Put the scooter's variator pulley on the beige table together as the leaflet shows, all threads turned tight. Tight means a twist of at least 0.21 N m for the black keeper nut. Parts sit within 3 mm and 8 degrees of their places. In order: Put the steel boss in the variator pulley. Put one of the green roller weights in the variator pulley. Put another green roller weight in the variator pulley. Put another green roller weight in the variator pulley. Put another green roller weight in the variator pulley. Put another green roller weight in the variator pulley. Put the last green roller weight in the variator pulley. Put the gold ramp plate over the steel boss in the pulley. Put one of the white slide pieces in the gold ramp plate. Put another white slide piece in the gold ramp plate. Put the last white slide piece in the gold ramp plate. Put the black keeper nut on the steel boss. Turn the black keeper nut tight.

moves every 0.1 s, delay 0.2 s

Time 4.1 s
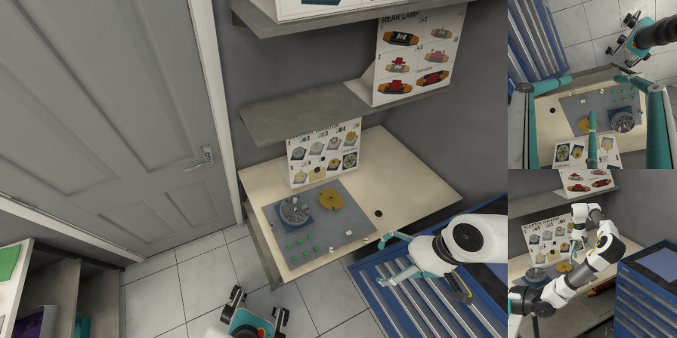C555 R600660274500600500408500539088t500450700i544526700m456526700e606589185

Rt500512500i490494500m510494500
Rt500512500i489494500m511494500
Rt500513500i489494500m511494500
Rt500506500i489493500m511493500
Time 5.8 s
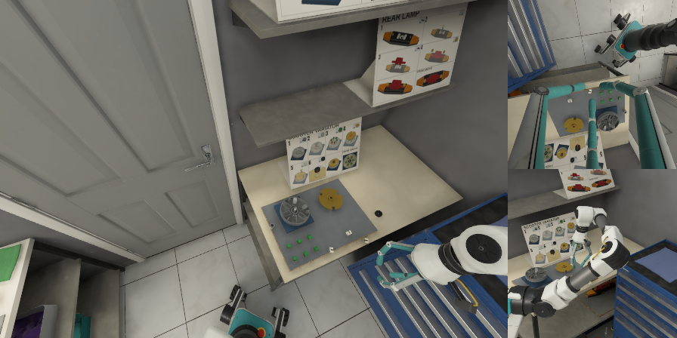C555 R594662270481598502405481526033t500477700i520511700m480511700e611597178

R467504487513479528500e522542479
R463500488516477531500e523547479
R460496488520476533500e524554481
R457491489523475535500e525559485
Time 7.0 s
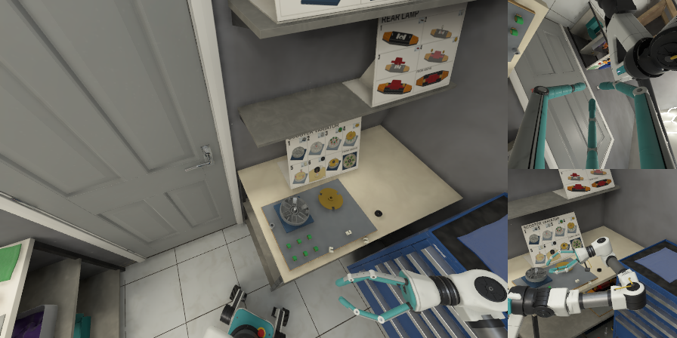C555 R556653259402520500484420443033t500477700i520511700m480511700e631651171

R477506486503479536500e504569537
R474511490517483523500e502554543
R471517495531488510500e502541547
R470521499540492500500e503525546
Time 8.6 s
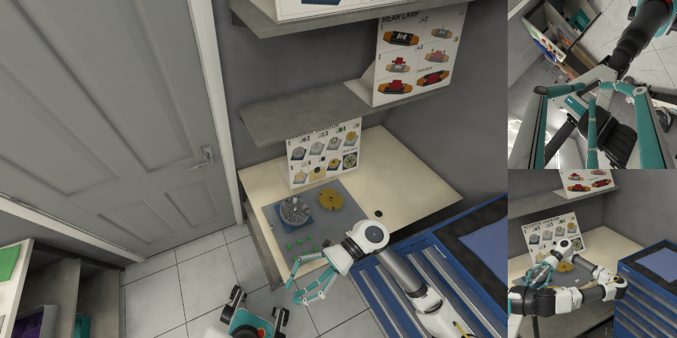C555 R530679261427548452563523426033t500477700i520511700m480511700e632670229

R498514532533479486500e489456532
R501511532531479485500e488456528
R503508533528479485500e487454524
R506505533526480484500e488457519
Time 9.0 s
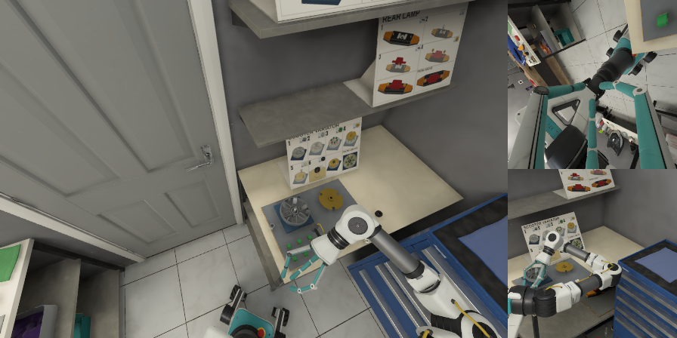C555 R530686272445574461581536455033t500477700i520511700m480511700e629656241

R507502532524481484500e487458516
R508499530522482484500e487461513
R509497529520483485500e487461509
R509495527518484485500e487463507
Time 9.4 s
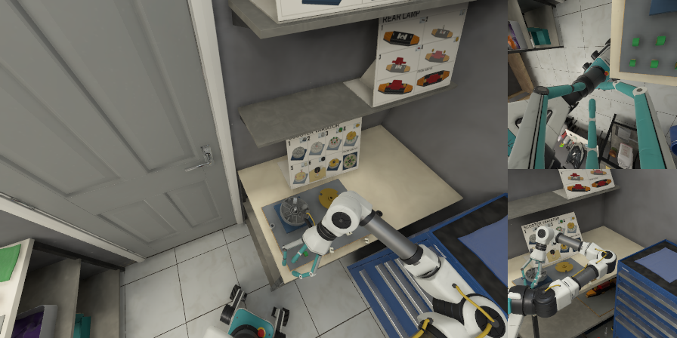C555 R534690283466591475594530484033t500477700i520511700m480511700e624642248

R510494525515486486500e487467506
R509493523513487487500
R508492520511489488500e489475502
R507492517510491490500e492477499
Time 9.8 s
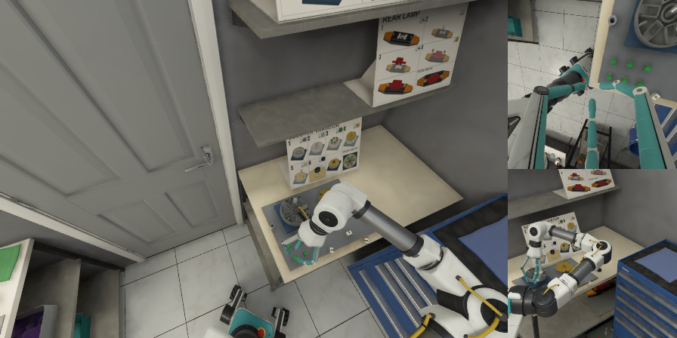C555 R539689292485598488599516505033t500477700i520511700m480511700e620631251

R506493514508493491500e494480498
R505494511506494493500e496486498
R503495507504496495500e498491498
R501496504503497497500
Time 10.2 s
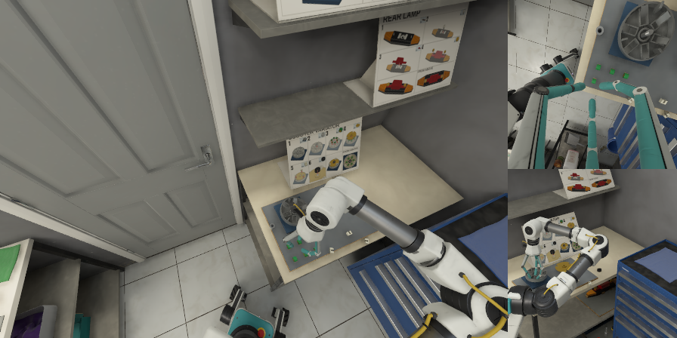C555 R542687298496600497599504516033t500477700i520511700m480511700e617624251

R500498502
hold
hold
R493506506i499500500m501500500
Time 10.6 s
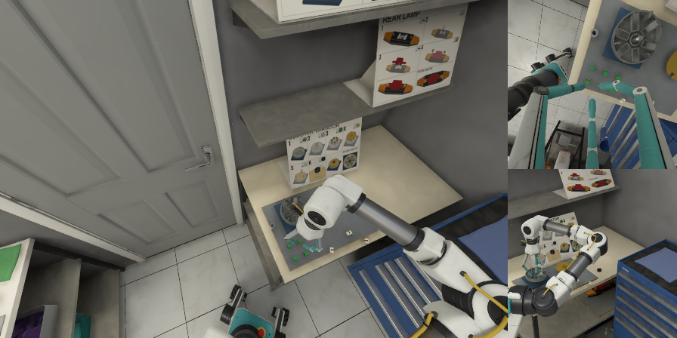C555 R543687301500600500598500519033t500477700i520511700m480511700e617623251

R487514513
R479526523
R473534531
R468541536
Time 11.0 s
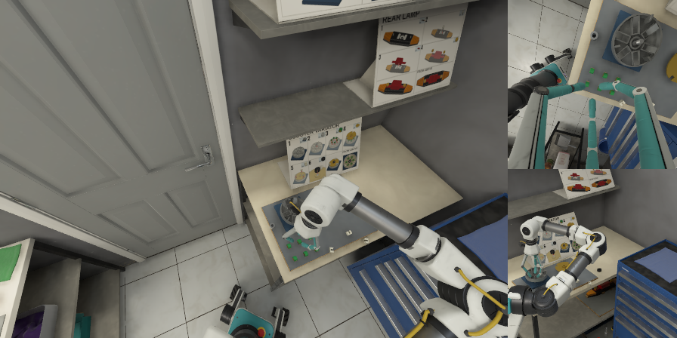C555 R541690304500600500598500519032t500477700i519511699m481511699e614624255

R466545540500500499500e470518542
R464547541e468519541
R465546540
R469541535
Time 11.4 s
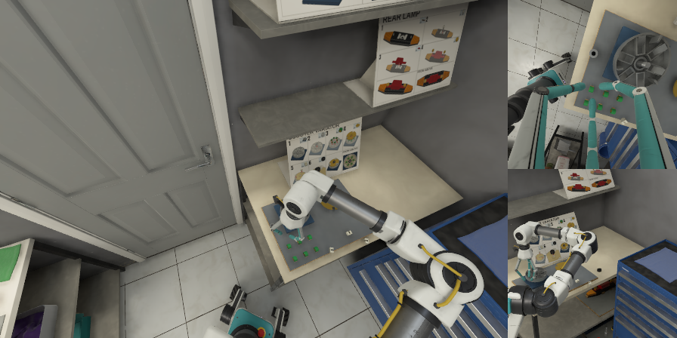C555 R531704316500600499598500519032t500477700i519511699m481511699e605629268

R474535528
R483523518
hold
R496504503
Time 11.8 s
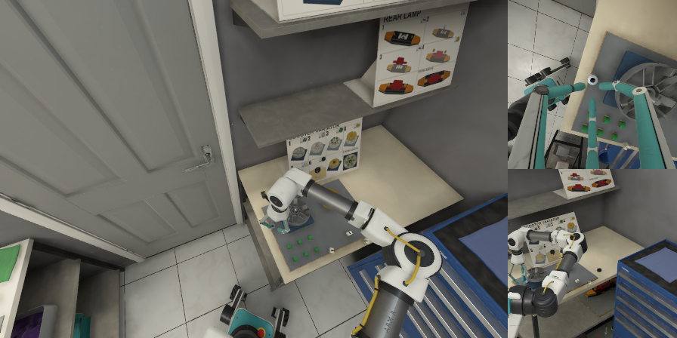C555 R523716325501600499598500519032t500477700i519511699m481511699e596635277

hold
hold
R499499500
R499500500
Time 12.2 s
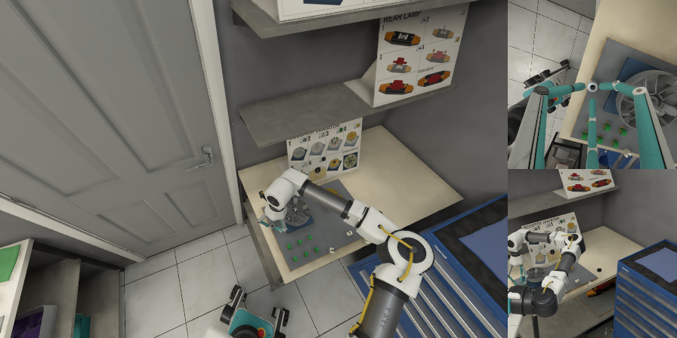C555 R522717326500600500598500519032t500477700i519511699m481511699e596636278

R499505500
R499511500
R499515500
R498516500
R498511499
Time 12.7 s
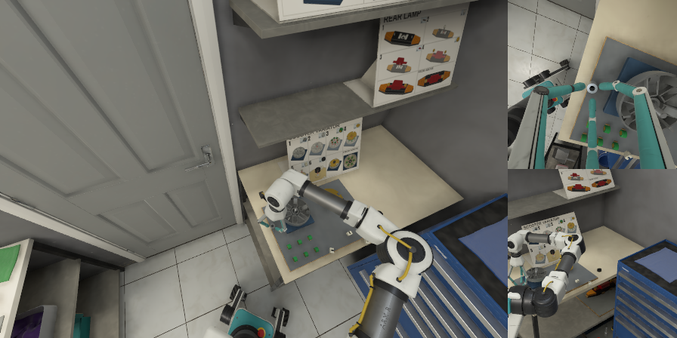C555 R522720326500600500598500519032t500477700i519511699m481511699e596637279

R499506499
hold
hold
hold
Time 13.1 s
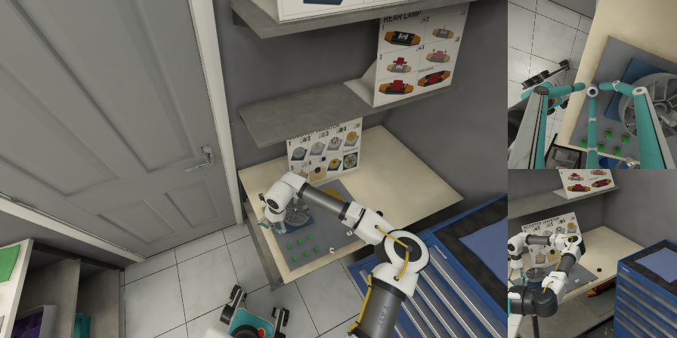C555 R522723326500600500598500519032t500477700i519511699m481511699e596639279

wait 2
Rt500505500i496497500m504497500
hold
Rt500505500i496497500m504497500
Rt500505500i496498500m504498500
Rt500505500i495498500m504498500
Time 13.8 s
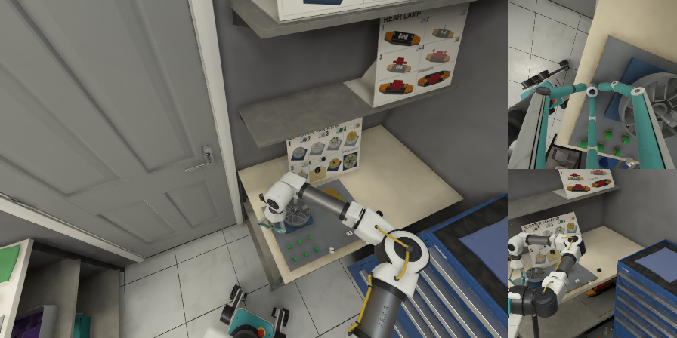C555 R522723326500600500598500519023t500482700i516509699m484509699e596639279

Rt500502499i498499499m502499499
Rt500506498i492495497m508496497
Rt500511496i486492494m514492494
Rt500513495i484490493m516491493
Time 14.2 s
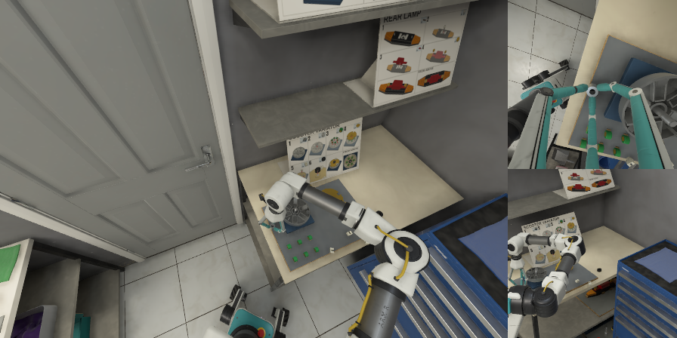C555 R522723326500600500598500519020t500484700i515508700m486508700e596639279

hold
R499494499m515491494
R499485500
R499471500t500511497
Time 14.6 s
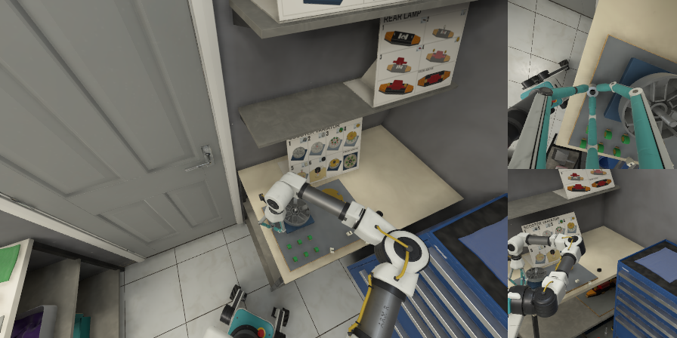C555 R522723326500600500598500519018t500485699i514508699m487508699e596639279

R501458501
R508449505500503500500e502476491
R518447510500507500500e507477487
R531456518500512500500e510482486
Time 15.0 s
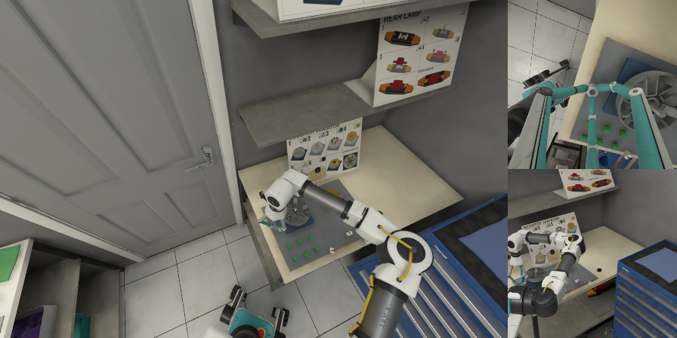C555 R523714327500600500598500519018t500485699i514508699m487508699e596634277

R542471524500516500500e514492486
R549485528500519500500e514497488
R552494529500520500500e514503490
R546499525500518499500
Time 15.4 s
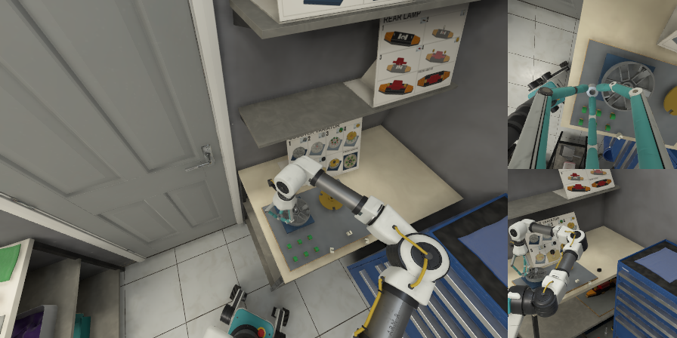C555 R533702333500600500600500506018t500485699i514508699m487508699e600629273

R536502519500514499500
R522503512500509499500
R511502507
hold
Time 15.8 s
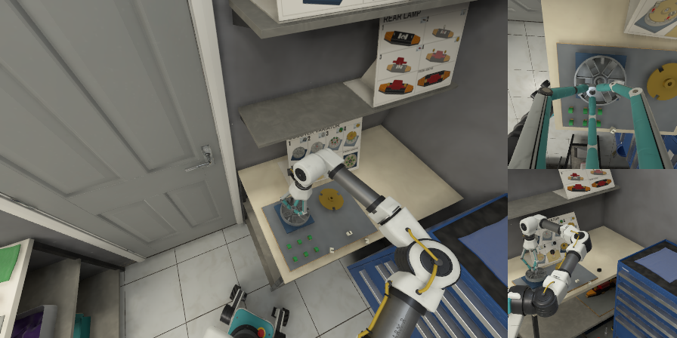C555 R547702340500600499599500488018t500485699i514508699m487508699e602630271

hold
hold
hold
R499500499501500500500
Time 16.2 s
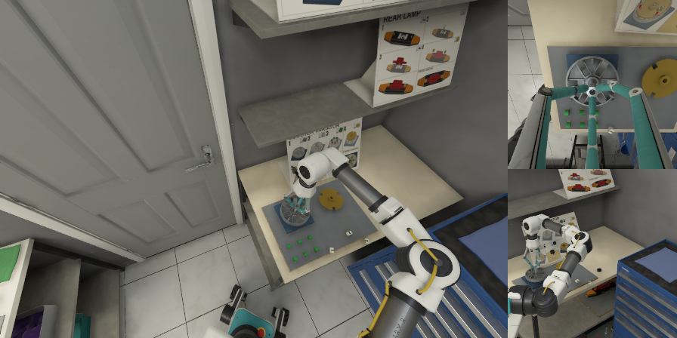C555 R549702342500600499599500485018t500485699i514508699m487508699e603631271

R499501499502500500500
R499502499
R498502499
R498502499
R498502499
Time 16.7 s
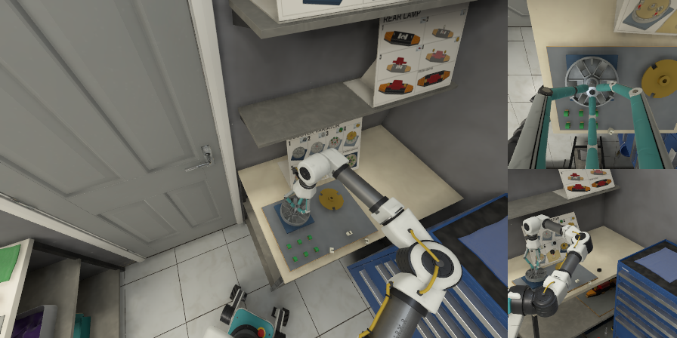C555 R549703342500600501599500485018t500485699i514508699m487508699e603631271

hold
hold
hold
Ri484492494m514490494
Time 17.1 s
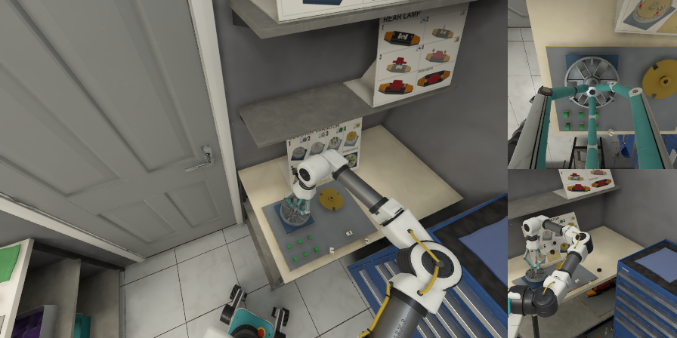C555 R549704341500600501599500485018t500485699i514508699m487508699e604631271

hold
hold
R499502499
R499505499
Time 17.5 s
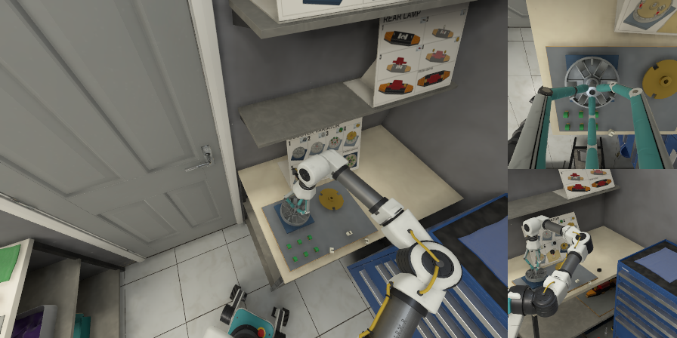C555 R549704341500600501599500485018t500485699i513508699m486507699e604631271

R499507499
R499507500
R499506500i485490494m515492494
R499505499
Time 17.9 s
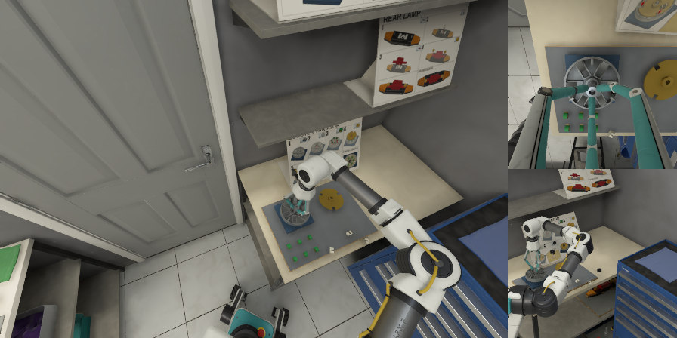C555 R549706341500600501599500485018t500485699i513508699m486507699e604632271

R499504499
hold
R499501499
hold
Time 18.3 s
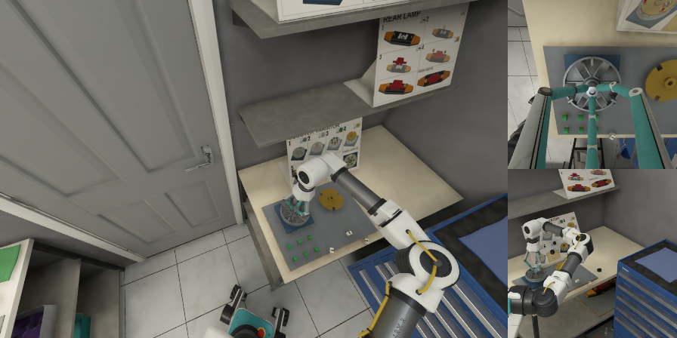C555 R549708341500600501599500485018t500484699i514508699m487507699e604633271

hold
hold
R499502500
R499505500
R499507500
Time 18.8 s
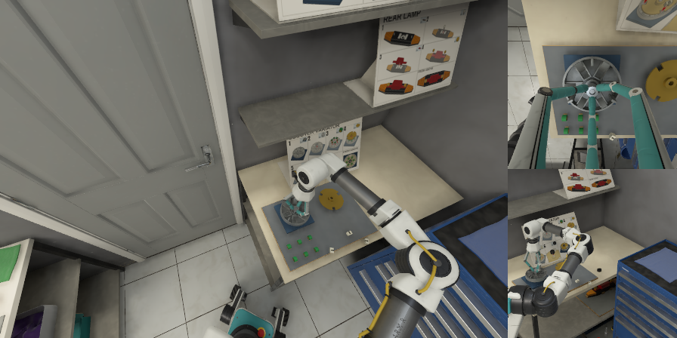C555 R549708341500600501599500485018t500484699i514507699m487507699e604633271

R498507499
R498506499
R498505499
R499504499
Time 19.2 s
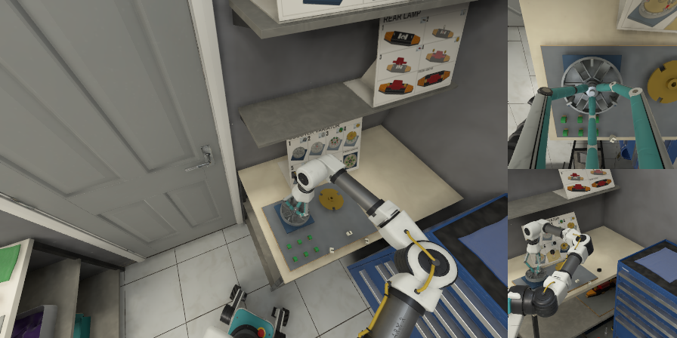C555 R549711341500600501599500485018t500484699i514507699m487507699e604635271

R499504499
R499504500
R499503500
hold
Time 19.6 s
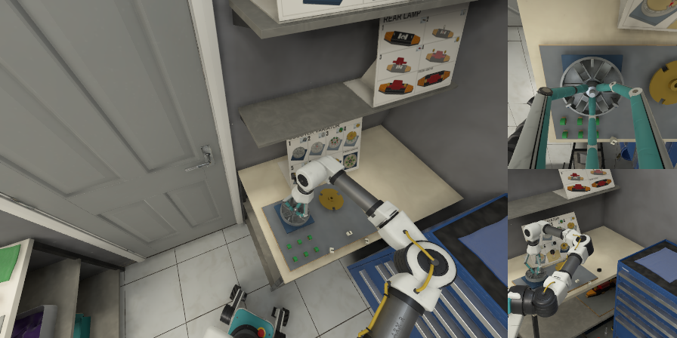C555 R549712341500600501599500485018t500484699i514507699m487507699e604636271

hold
hold
Rt500509497i488493495m511493496
R499499499t500503499i496498499m504498499
Rt500499500i501500500m499500500
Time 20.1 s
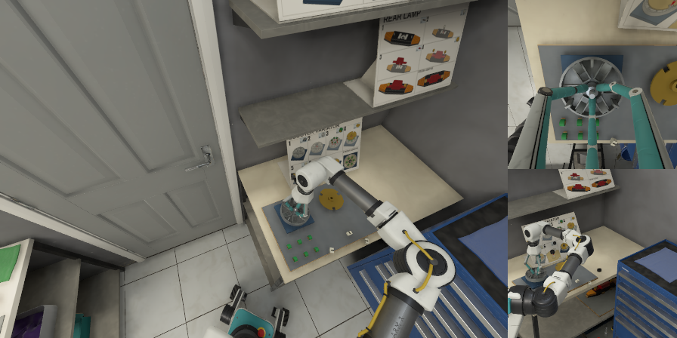C555 R549713342500600501599500485018t500484699i514508699m487507699e604636271

Rt500499500i501501500m499501500
Rt500498500i501501500m499501500
Rt500498500i502501500m498501500
Rt500496500i503502500m497502500
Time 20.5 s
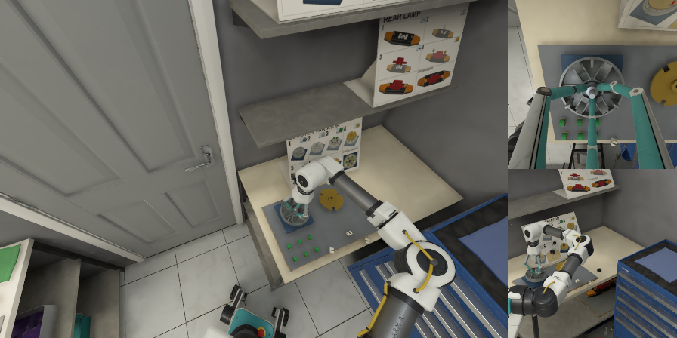C555 R549713341500600501599500485023t500482699i516509699m485509699e604636271

Ri503502500m497502500
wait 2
R498497499m499501500
R498488499t500499500m498501500
R500477497m499501500
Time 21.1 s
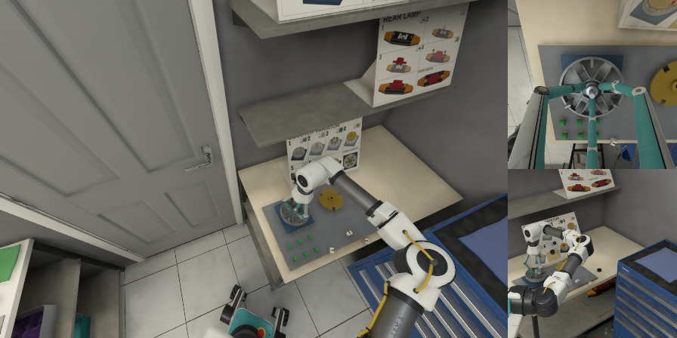C555 R549713341500600501599500485029t500479699i518510699m482510699e604636271

R507471483
R516472467
R525481449499500500500e535491459
R531491440e541496450
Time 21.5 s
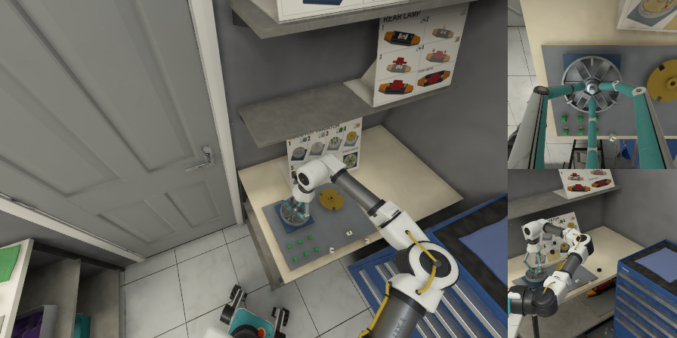C555 R550707339500600501599500485031t500478699i519511699m481511699e607633267

R531508440e540506451
R527524446e535513456
R519536461
R510540476498500500500
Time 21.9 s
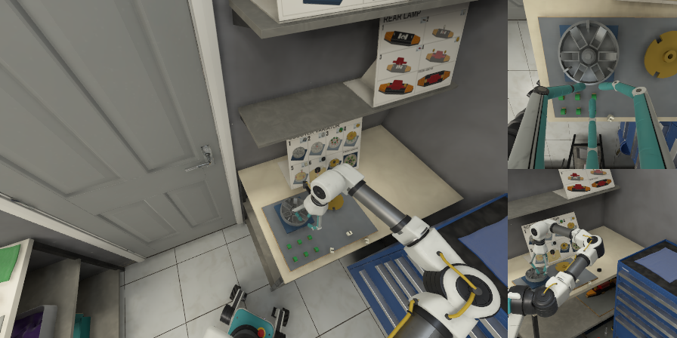C555 R559705322500600501599500485031t500478699i519511699m481511699e619632253

R503530488
hold
R499506498
hold
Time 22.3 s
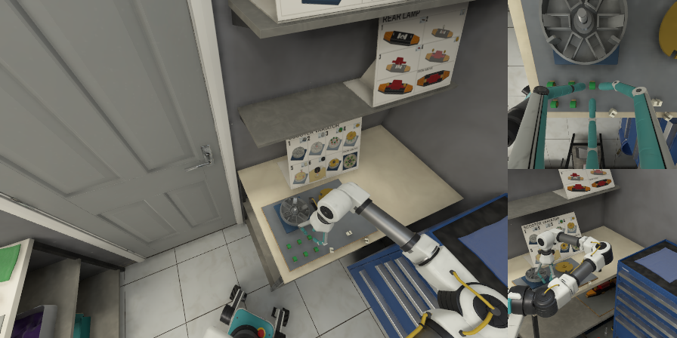C555 R563716314500600500599500485031t500478699i519511699m481511699e622637249

hold
hold
R499506500500501500500t500502500i498499500m502499500
R500512501500502500500i496498499m503498499
